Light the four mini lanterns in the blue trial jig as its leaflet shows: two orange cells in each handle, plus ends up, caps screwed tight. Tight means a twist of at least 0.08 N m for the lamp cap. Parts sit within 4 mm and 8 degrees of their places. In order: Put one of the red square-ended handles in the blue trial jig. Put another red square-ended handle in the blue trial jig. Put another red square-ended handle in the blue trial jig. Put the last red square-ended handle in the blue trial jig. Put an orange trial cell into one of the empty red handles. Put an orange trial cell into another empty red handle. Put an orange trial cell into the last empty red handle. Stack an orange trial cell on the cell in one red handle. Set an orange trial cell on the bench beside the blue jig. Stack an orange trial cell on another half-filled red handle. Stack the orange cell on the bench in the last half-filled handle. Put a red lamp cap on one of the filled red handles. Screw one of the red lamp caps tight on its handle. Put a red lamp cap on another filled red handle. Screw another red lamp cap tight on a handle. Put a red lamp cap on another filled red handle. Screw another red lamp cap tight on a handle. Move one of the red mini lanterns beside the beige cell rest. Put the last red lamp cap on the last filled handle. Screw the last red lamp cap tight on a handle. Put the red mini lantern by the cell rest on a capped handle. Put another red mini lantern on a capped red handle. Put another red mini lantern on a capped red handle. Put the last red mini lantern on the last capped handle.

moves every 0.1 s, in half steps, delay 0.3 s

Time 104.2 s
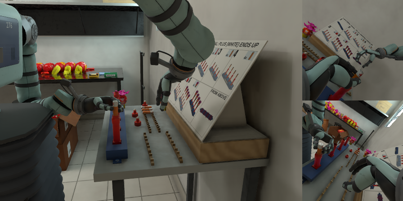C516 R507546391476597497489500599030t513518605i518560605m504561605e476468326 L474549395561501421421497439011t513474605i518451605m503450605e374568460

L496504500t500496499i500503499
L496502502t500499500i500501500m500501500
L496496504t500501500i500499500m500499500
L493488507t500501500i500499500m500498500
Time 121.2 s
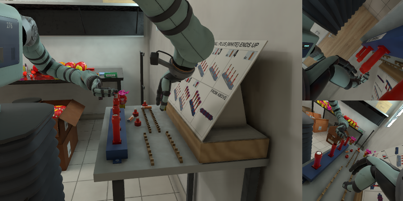C516 R507546392476597497489500599030t513518605i518560605m504561605e476468326 L465549442594504466534499594016t512475605i517446605m503448606e370531515

L550510569504492567500
L552516575504488565500
L551522579506484563500
L549524577509482561500
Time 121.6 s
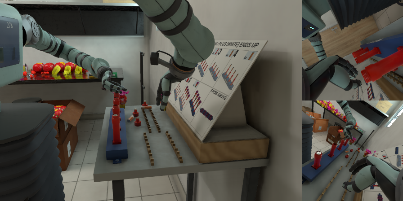C516 R507546392476597497489500599030t513518605i518560605m504561605e476468326 L472550453585542468531511595022t512478605i517444605m503443606e384508525

L548526571512480563500
L544524564516480566500
L543524558518480564500
L538530546519482560500
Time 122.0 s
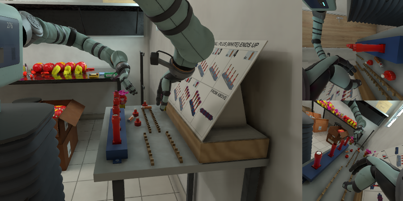C516 R507546392476597497489500599030t513518605i518560605m504561605e476468326 L483557472558578478512519597022t513478605i517443605m503443606e399497525

L529536535519486552500
L516534520515490533500
L506530505509496515500
L500516498
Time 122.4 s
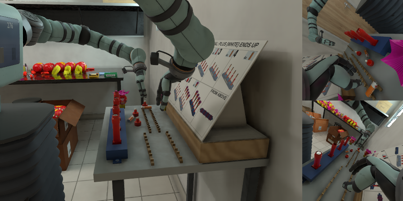C516 R507546392476597497489500599030t513518605i518560605m504561605e476468326 L491564486516598493490509599022t513478605i517443605m503443606e417496519

hold
L496498496
L496498496500500500500
L498500496
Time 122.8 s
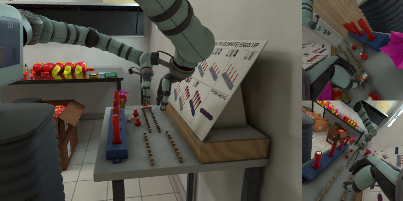C516 R507546392476597497489500599030t513518605i518560605m504561605e476468326 L493571490499600500485500599022t513478605i517443605m503443606e426499514

L498510496
L496522496
L496528496
L498526496t500496500i500503500m500504500
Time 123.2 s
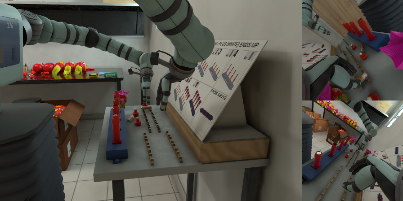C516 R507546392476597497489500599030t513518605i518560605m504561605e476468326 L493572489500600500485500599022t513478605i517443605m503443606e426499513

L498518498t500494500i500505500m500506500
L496510498t500494500i500505500m500506500
Lt500494500i500506500m500506500
Lt500498500i500506500m500506500
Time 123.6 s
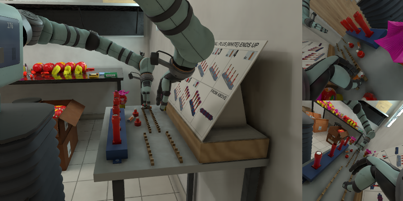C516 R507546392476597497489500599030t513518605i518560605m504561605e476468326 L493577489499600500485500599021t513477605i517444605m503444606e427503512

L498496498t500496499i500502499m500502499
Lt500494498
hold
Lt500495498
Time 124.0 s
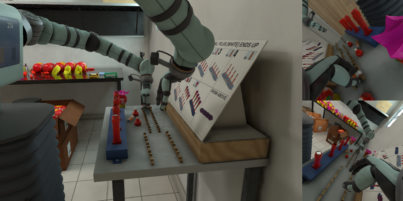C516 R507546392476597497489500599030t513518605i518560605m504561605e476468326 L493579489500600500485500599011t513473605i517449606m503450607e427504512

hold
hold
hold
hold
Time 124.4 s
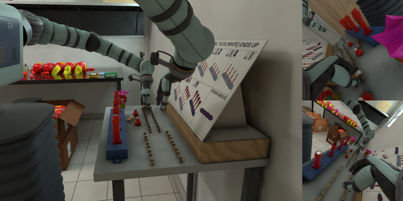C516 R507546392476597497489500599030t513518605i518560605m504561605e476468326 L493579489500600500485500599011t513472605i517449605m503449606e427504512

L498494498
hold
hold
hold
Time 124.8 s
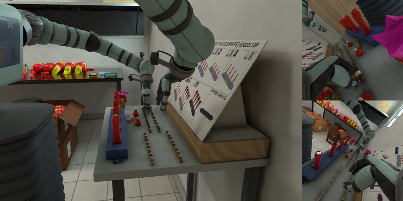C516 R507546392476597497489500599030t513518605i518560605m504561605e476468326 L493579489500600500485500599011t513472604i517449605m503449606e427504512

L496482498
L496468496498498500500
L495462492486488499500
L491458487472476500500
L486456479458464502500
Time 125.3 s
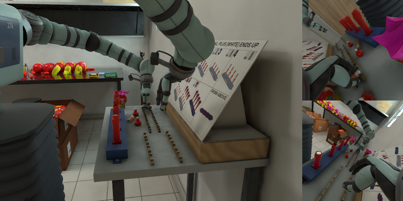C516 R507546392476597497489500599030t513518605i518560605m504561605e476468326 L493578489500600500485500599011t513472604i517449605m503449606e427503512

L480456474447452505500
L475456470443446511500
L469456467440444517500
L465456467442446523500
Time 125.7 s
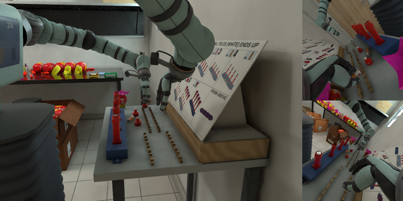C516 R507546392476597497489500599030t513518605i518560605m504561605e476468326 L492569485501598481468519593011t513472604i517448605m503449606e419502517

L461454466441448527500
L457454466441450529500
L455458468441454529500
L452462470441458531500
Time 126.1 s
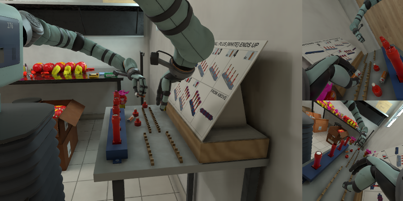C516 R507546392476597497489500599030t513518605i518560605m504561605e476468326 L486559478506582443432545557011t513472604i517448605m503449606e404503523

L452464474441460533500
L450466477439464531500
L450470479439466529500
L451480482441468527500
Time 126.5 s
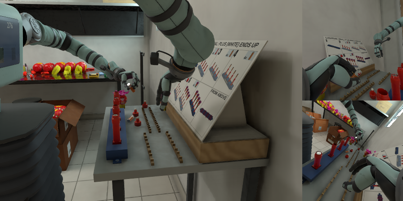C516 R507546392476597497489500599030t513518605i518560605m504561605e476468326 L477549470516553417409541508011t513472604i517448605m503449606e387503526

L455492486446470521500t501497499i500503499m500503498e418564475
L469506491463480515500e442562473
L485516493479490506500e473540484
L495510493
